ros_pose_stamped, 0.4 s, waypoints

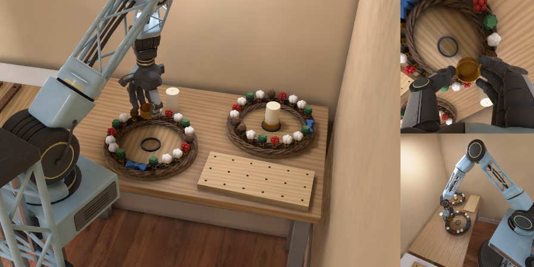R 655 195 125, 0 0 -100, 37 93 0, 53, tips 0 -37 176, 30 33 177, 0 39 179, -30 33 178. Base. Camera -499 -821 1271, 63 44 -64, 57 -82 1
pose: {position: {x: 0.6552, y: 0.1945, z: 0.1250}, orientation: {x: 0.191, y: 0.982, z: 0.002, w: 0.001}}
gripper: {position: 0.0532}
thumb: {thumb_x: 0.0000, thumb_y: -0.0374, thumb_z: 0.1761}
index: {index_x: 0.0303, index_y: 0.0333, index_z: 0.1775}
middle: {middle_x: 0.0000, middle_y: 0.0391, middle_z: 0.1788}
ring: {ring_x: -0.0303, ring_y: 0.0330, ring_z: 0.1776}
base: {forward: 0.0000, left: 0.0000, turn_left: 0.000}

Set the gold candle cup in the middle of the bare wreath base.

pose: {position: {x: 0.6019, y: 0.1492, z: 0.0869}, orientation: {x: 0.191, y: 0.982, z: 0.000, w: -0.003}}
gripper: {position: 0.0380}
thumb: {thumb_x: 0.0000, thumb_y: -0.0317, thumb_z: 0.1751}
index: {index_x: 0.0303, index_y: 0.0323, index_z: 0.1775}
middle: {middle_x: 0.0000, middle_y: 0.0306, middle_z: 0.1768}
ring: {ring_x: -0.0303, ring_y: 0.0319, ring_z: 0.1776}
